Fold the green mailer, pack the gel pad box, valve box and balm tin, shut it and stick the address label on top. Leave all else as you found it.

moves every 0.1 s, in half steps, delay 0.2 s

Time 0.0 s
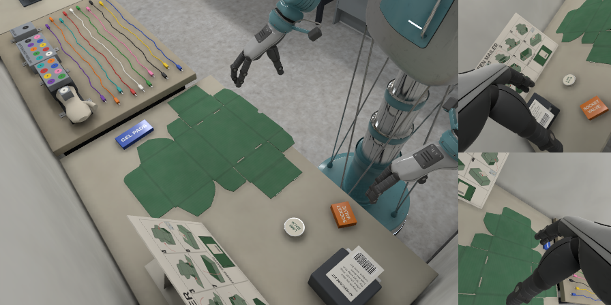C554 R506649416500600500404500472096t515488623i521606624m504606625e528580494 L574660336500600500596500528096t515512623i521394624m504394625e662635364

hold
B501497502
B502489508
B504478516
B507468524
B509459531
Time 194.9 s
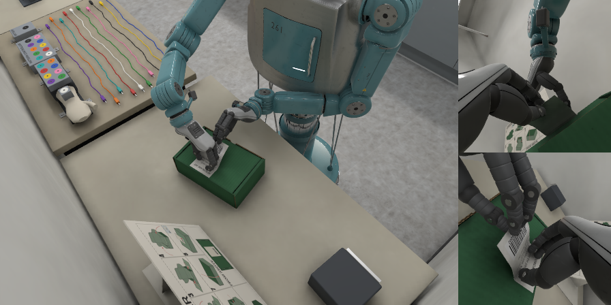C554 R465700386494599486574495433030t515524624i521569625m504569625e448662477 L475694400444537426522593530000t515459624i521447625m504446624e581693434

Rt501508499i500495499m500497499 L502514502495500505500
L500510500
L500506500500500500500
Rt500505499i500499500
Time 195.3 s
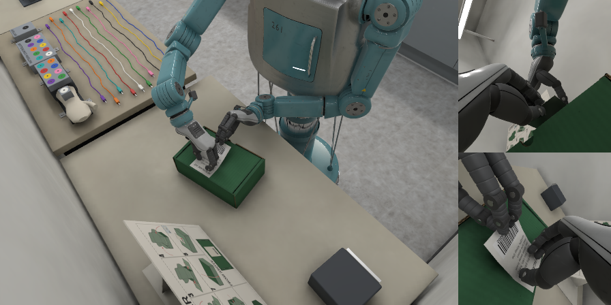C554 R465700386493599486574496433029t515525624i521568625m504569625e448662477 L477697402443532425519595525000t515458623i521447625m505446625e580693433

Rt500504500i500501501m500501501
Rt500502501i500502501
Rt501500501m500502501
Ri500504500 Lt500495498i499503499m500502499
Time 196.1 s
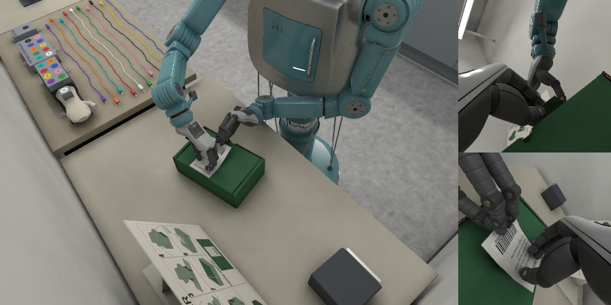C554 R465700386493599486574496433026t515527624i521567625m504568625e448662477 L477698402442531424519595525000t515458624i521447625m505446625e580693433

Ri501502501 L503500505t500502500i500496500m500496500
Rt501497501 L507500509t500505500i500495500m500495500
Ri501502500 L510500514t500505499
Rt500496501i500502500 L516500518500506500500t499504499m499497500
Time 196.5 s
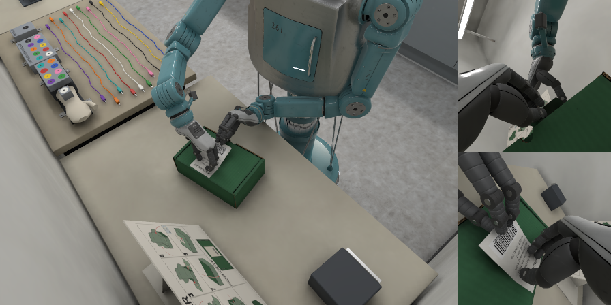C554 R465700386493599486574496433028t515526624i521568625m504569625e448662477 L477698402442531424519595525004t515463624i521444625m505443625e581693433

L521500525500516498500t499502499i500498500
Ri499500500 L526502528503524496500
Rt496495502i500499500 L528502528503528496500t498502500i500499501e557498468
Rt497494502i500499500 L521500521502528498500t499500500
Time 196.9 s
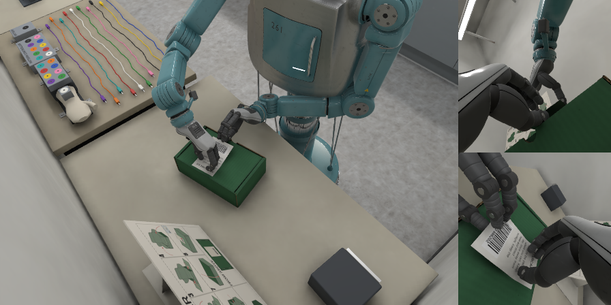C554 R465700386493599486574496433028t518526624i521570626m504569625e448662477 L479697405439531427520595524013t516467624i521440625m504439625e585694433

Rt497494502 L518500519502528498500t500499500
Rt496494501 L514500514502520498500
Rt496493501 L507500507502510498500
L500502500t500499501
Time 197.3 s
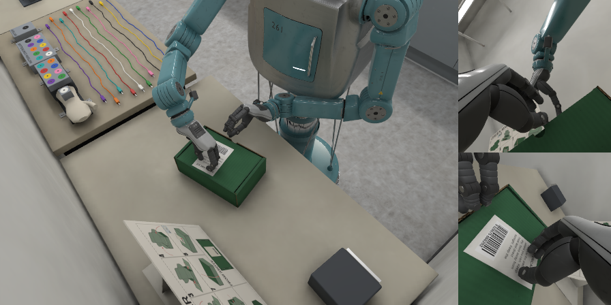C554 R465700386493599486574496433028t517526625i521569626m504569625e448662477 L484697411426534442526594521014t515468624i521439626m504439625e596693426

hold
Rt496492500
Rt495492500
hold
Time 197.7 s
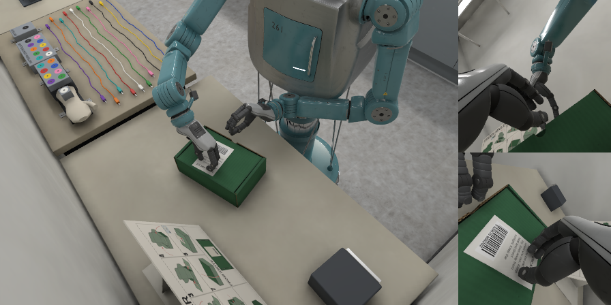C554 R466700386493599486574496433028t516526625i521569626m504569625e448662477 L485697413424535445528594520013t515467625i521439626m504439625e598692424

Rt495492501 L494500497
hold
Rt495492501 L497502495
Rt495491501
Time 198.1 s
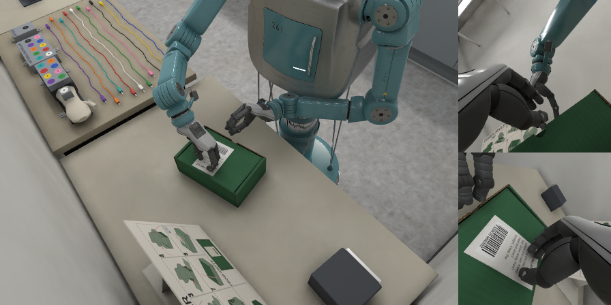C554 R466700386493599486574496433029t516525624i521569626m504569625e448662477 L485697412424535445528594520013t515467625i521439626m504439625e598692424

hold
R492516501t494491501 L503500496500502500500
R492504497500498500500 L521492481500508498500
R497490495500496500500 L539484465503514496500
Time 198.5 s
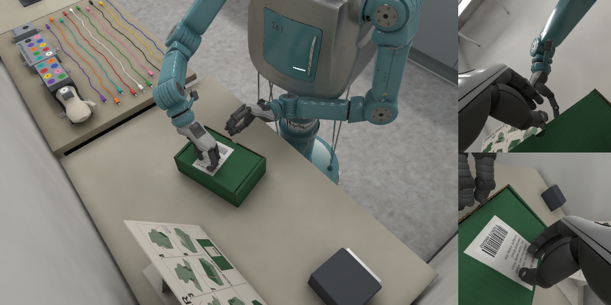C554 R466700386494599486574496433029t516525624i521569626m504569625e448662477 L485697412424535445528594520013t515467625i521439626m504439625e598692424

R509482509t497493501 L551480457503518494500
R523480525498498498500t502502500 L555478457503520494500e569458429
R525496536t504506500 L554478459501518494500
R522512531t504507499 L553478457501518494500
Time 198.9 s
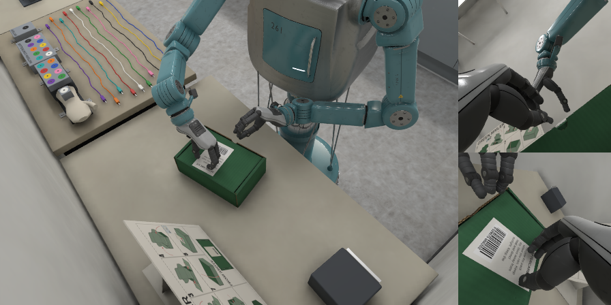C554 R467698387494599487575496434038t510517625i521569626m504569625e448661476 L493694405420538454533592519013t515467625i521439626m504439625e608689416

R515524520 L553478455503518494500
R507528509 L553478455503518496500
R502522502t501501500 L553480457503518496500
R500514502 L551480457503518494500
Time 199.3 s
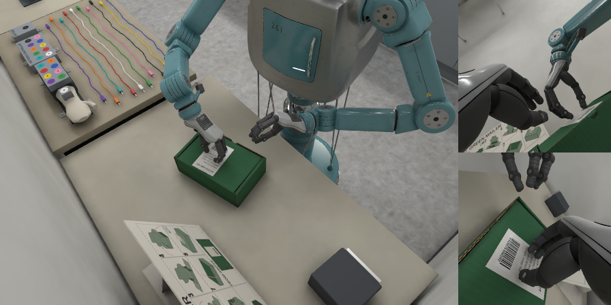C554 R471700393494599486575495435031t514524624i521569626m504569625e447665482 L505689397416542466540591515013t515467625i521439626m504439625e622677402

R500504502 L549480455503518494500
R503490505t502501501 L547482456503518494500
R512478516t503500501 L530488474
R520474529t501500500 L511494492500504500500
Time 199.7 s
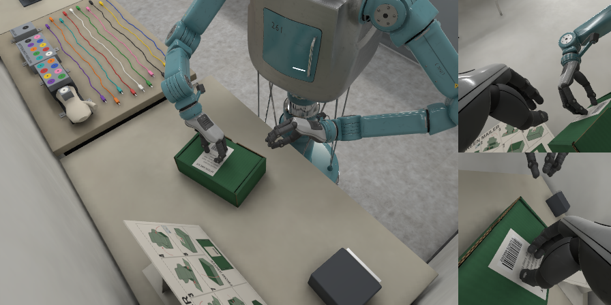C554 R471700393494599486575496434030t513524624i521569626m504569625e447665483 L514686389414546477544589511013t515467625i521439626m504439625e632660390

R525492536
R524512532
R515528520
R507534509
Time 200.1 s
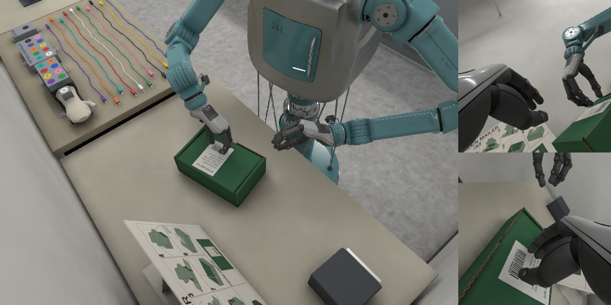C554 R475697399494599486575495434030t516524624i521569626m504569625e446666487 L518684386413547482546588510013t515467625i521439626m504439625e635652387

R502524502
R500518500
hold
R500518500
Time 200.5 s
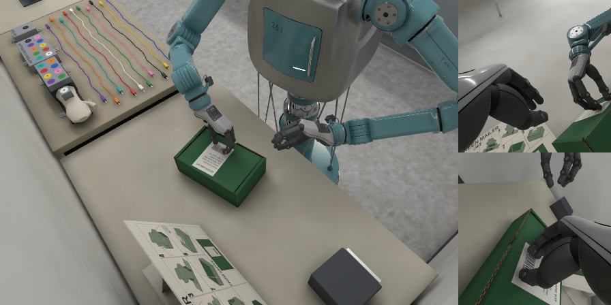C554 R477701401494599486575495434030t515524624i521569626m504569625e447668490 L518684386413547482546588509013t515467625i521439626m504439625e635653387

R500518500
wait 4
Rt500501501 L500502498
hold
hold
Rt501501501
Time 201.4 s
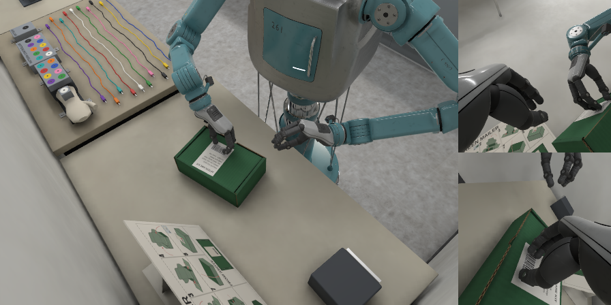C554 R477701401494599486575496434030t515524624i521569626m504569625e447668489 L518684386413547482546588510013t515467625i521439626m504439625e635653387

hold
R498504500t501501500
R498476500
R495448503
R490434511498502500500
R476442525500508502500t500499500
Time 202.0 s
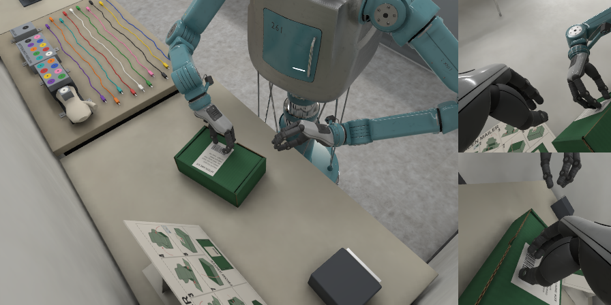C554 R477700401494599487575496434029t515525625i521569626m504569625e446668489 L518684386413547482546588510013t515467625i521439626m504439625e635653387

R460454541502512502500 L500500500
R448462553502514502500
R443466560502516502500
R441468562501518504500
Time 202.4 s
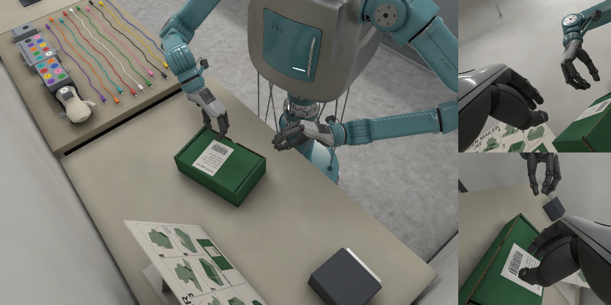C554 R472687406492599487572497431030t515525625i521569626m504569625e441663492 L518684386413547482546588510013t515467625i521439626m504439625e635653387

R441468562501518504500
R441468562501518504500
R441468562501516504500
R455476548502512502500
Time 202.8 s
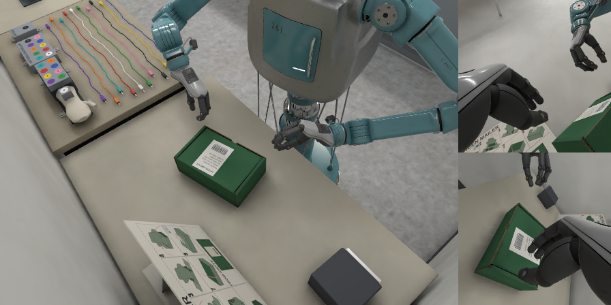C554 R459679419488599489563499422030t515524625i521569626m504569625e435659506 L518684386413547482546588510013t515467625i521439626m504439625e635653387

R478488523
hold
hold
hold
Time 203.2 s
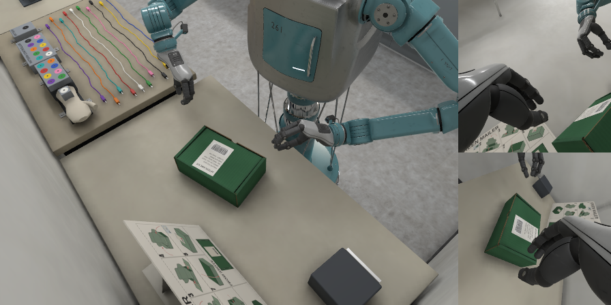C554 R450674429485598490556500417030t515524625i521569626m504569625e431655516 L518684386413547482546588510013t515467625i521439626m504439625e635653387

hold
hold
hold
hold
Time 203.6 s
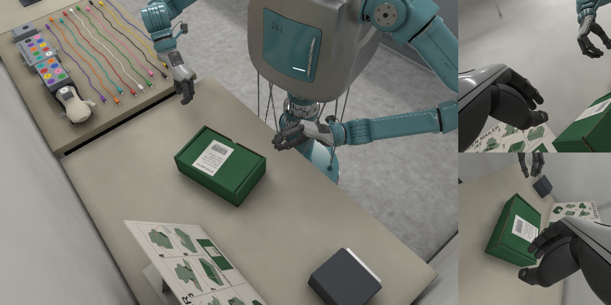C554 R450674429485598491556500417030t515524625i521569626m504569625e431655516 L518684386413547482546588510013t515467625i521439626m504439625e635653387

hold
hold
hold
hold
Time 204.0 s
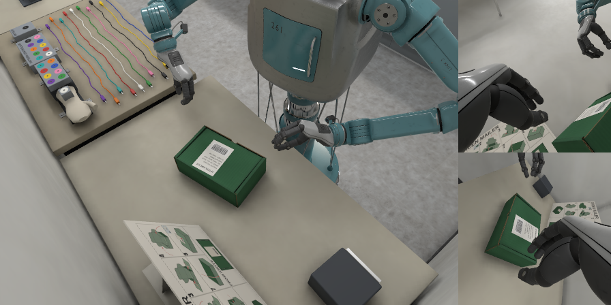C554 R450674429485598491556500417030t515524625i521569626m504569625e431655516 L518684386413547482546588510013t515467625i521439626m504439625e635653387

done
